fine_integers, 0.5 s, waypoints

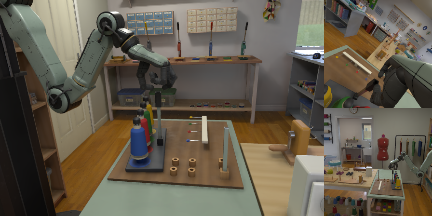R 596 30 1089, 5 0 -100, 98 17 5, 13, tips 22 33 128, 23 79 131, 8 51 86, -14 48 77. Camera 846 -699 1282, -30 90 -31, 95 30 -4
59646,3009,108900,19967,23748,595,1333,2191,3306,12819,2309,7950,13050,785,5150,8601,-1367,4825,7674

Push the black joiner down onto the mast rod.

59643,3024,109059,19985,23762,664,880,2191,3811,12819,2316,7467,13053,785,5261,8906,-1367,4825,7974
